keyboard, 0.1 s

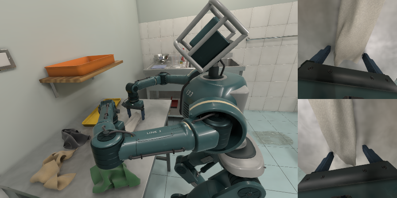R -134 496 793, 0 100 -1, -92 0 39, 90. L -224 496 576, 0 100 1, 92 0 -39, 100. Base. Camera 1330, -4 42 91, 99 10 0

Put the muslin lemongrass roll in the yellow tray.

R> x40 L> x40
